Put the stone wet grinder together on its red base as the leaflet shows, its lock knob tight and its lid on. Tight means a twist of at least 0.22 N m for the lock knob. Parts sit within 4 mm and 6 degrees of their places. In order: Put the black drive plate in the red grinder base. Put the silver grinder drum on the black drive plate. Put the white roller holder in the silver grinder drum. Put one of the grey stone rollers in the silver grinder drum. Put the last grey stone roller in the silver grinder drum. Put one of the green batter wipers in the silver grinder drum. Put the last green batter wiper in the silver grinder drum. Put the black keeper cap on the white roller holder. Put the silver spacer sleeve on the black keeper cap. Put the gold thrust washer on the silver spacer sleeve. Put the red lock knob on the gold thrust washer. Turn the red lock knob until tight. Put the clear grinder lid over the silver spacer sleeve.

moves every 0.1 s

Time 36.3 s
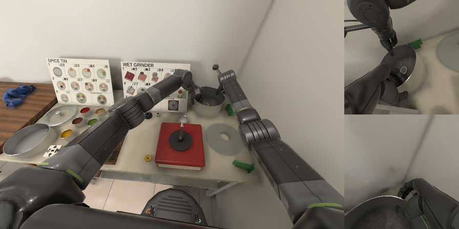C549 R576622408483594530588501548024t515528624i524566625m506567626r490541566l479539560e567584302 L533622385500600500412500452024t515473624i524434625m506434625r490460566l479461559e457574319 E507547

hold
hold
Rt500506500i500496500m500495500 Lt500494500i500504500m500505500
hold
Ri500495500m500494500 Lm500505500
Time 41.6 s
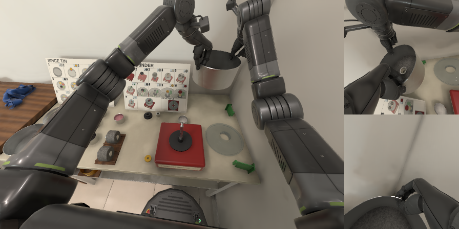C549 R569559396483594530588500547000t515541624i528551624m506552625r490543556l478542551e569561307 L526559373500600500412500452000t514458624i520447624m506447626r490457556l478459551e446545323 E507547

hold
R499496497i494487494m498481488 L498496497
hold
Ri495486493
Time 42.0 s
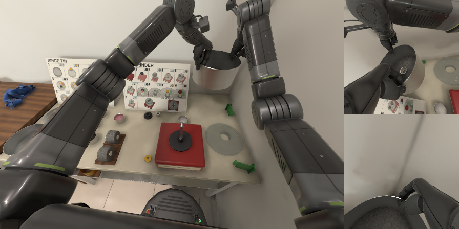C549 R569559396483594530588500548000t515541624i520552625m506552626r490543556l478542551e569561307 L526559373500600500412500452000t514458624i520447624m506447626r490457556l478459551e446546323 E507547

Ri498484492
B497501499
B488505495
Ri496488494 L498496497 B475510489
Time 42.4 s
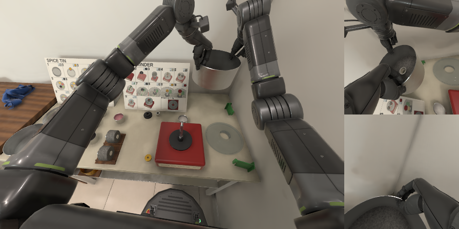C549 R569560395483594529588501548000t516541624i526551624m507552626r490543556l478542551e569561306 L525560372500600500412500452000t514458624i520447624m506447626r490457556l478459551e445545322 E507547

Lt502463479m498521486 B462515484
B451518480
R497493493501499500500 B445521477
B443522476
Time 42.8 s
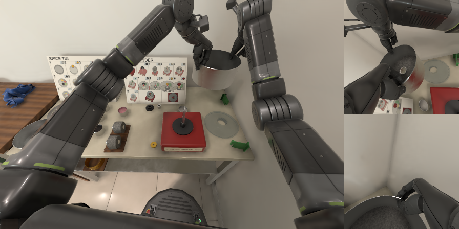C549 R569558395483594531588500548000t516541624i525551624m507552626r490543556l478542551e570562311 L525558372500600501412500452000t513458624i520447624m506448626r490457556l478459551e446546326 E507547

R500499501500500500500 B444522476
B448520478
B456517481
B467513486
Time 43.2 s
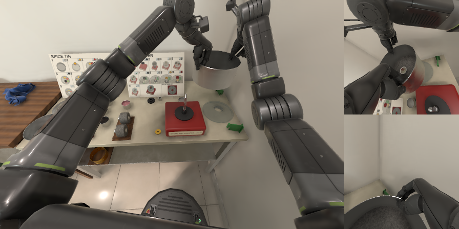C549 R569559396483594530588500548000t516541624i525551624m507552626r490543556l478542551e570562309 L526559373500600500412500452000t513458624i520447624m506448626r490457556l478459551e447546324 E507547

B479508491
B491503496
hold
hold
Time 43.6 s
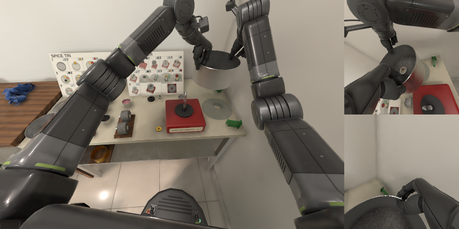C549 R569559397483594530588500548000t516541624i525551624m507552626r490543556l478542551e569561308 L526559374500600500412500452000t513458624i520447624m506448626r490457556l478459551e447546324 E507547

Lt501463479m498522486
hold
hold
hold
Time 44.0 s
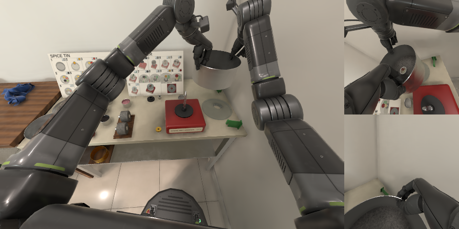C549 R569559396483594530588500548000t516541624i525551624m507552626r490543556l478542551e570562307 L526559373500600500412500452000t513458624i520447624m506448626r490457556l478459551e446546323 E507547

hold
hold
hold
hold
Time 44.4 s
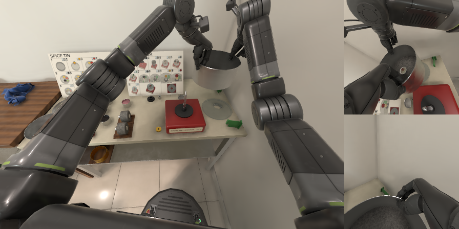C549 R569559396483594530588500548000t516541624i525551624m507552626r490543556l478542551e569562307 L526559373500600500412500452000t513458624i520447624m506448626r490457556l478459551e446545323 E507547

R490496495500497500500 L492497491500497500500
R480497493500494500500 L484497485500494500500
R468498491500491500500t504537478i495487494 L475498478500491500500
R461498490500489500500 L470498474500489500500
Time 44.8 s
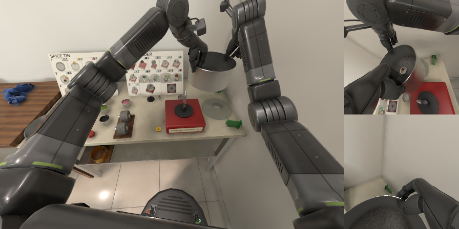C549 R561559394481594528583500556000t516541624i524552625m507552626r490543556l478542551e568564307 L519560367500600500417500445000t513458624i520447624m506448626r490457556l478459551e439548324 E507547

R456498489500488500500e492506500 L467498471500487500500
R454498488500487500500e499500500 L467499470500486500500
R453498488500486500500e505495499 L467499469500486500500
R454498488500486501500e507490500 L469499470500487500500
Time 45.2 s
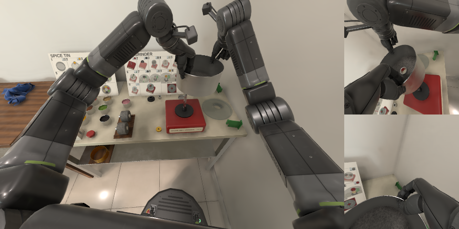C549 R545560391477594525573500568000t516541624i524552625m507552626r490543556l478542551e567565307 L508560358501600501427501432000t513458624i520447624m506448626r490457556l478459551e425551322 E507547

R459499489500488501500e506490500 L473499474499488501500
R466500490500490501500e506490500 L478500479499490501500
R478501493500493500500e504492500 L485502485499494501500
R487503495500496501500e504496499 L491503491500496500500
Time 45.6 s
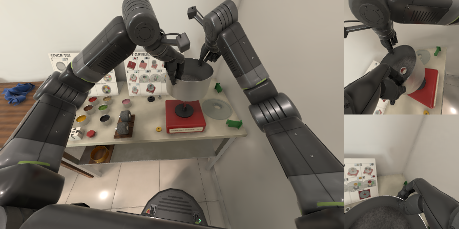C549 R530562387474594521562500578000t516541624i524552625m507552626r490543556l478542551e570562308 L499562349500600500437500422000t513458624i520447624m506448626r490457556l478459551e416553320 E507547

Re503499499 L497502495
R500499498
R501497498500500500500
R501496498
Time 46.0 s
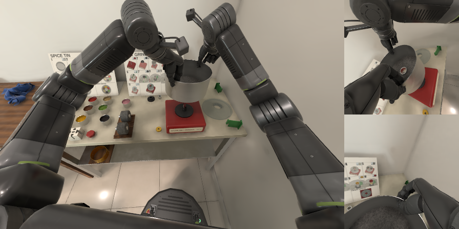C549 R529563387473594521562500579000t515541624i524552625m507552626r490543556l478542551e570562307 L498563349500600500438500421000t513458624i520447624m506448626r490457556l478459551e415553319 E507547

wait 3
R501496498
hold
R503496498 L502497498
hold
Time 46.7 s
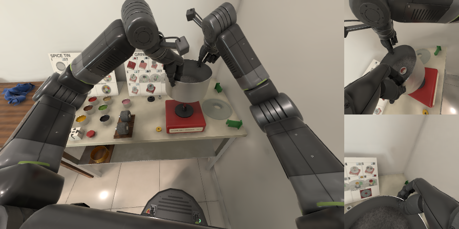C549 R529563387473594521562500579000t515541624i524552625m507552626r490543556l478542551e570562307 L498563349500600500438500421000t513458624i520447624m506448626r490457556l478459551e415553320 E507547

hold
hold
L500496498
hold
